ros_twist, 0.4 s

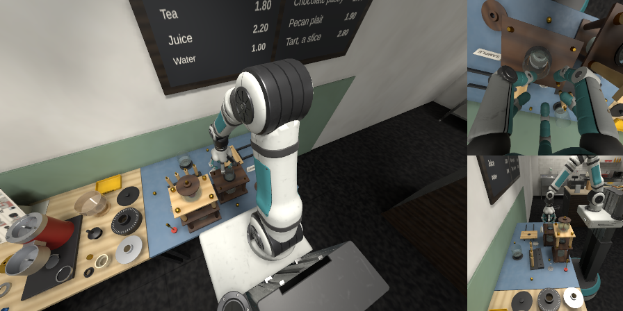R 466 5 277, 0 0 -100, 62 78 0, 56, tips 0 -36 146, 35 -11 146, 22 29 146, -21 29 146, -35 -11 146. Base. Head -25 52. Camera 9 155 972, 56 -26 -79, -42 -91 0

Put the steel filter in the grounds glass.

twist: {linear: {x: 0.159, y: 0.167, z: 0.019}, angular: {x: 0.00, y: 0.00, z: -0.16}}
gripper: {position: 0.030}
thumb: {thumb_x: 0.000, thumb_y: 0.015, thumb_z: -0.002}
index: {index_x: -0.019, index_y: 0.006, index_z: -0.004}
middle: {middle_x: -0.011, middle_y: -0.014, middle_z: -0.004}
ring: {ring_x: 0.009, ring_y: -0.014, ring_z: -0.004}
little: {little_x: 0.018, little_y: 0.007, little_z: -0.004}
cmd_vel: {linear: {x: 0.000, y: 0.000}, angular: {z: 0.000}}
head: {pan: 0.00, tilt: 0.00}
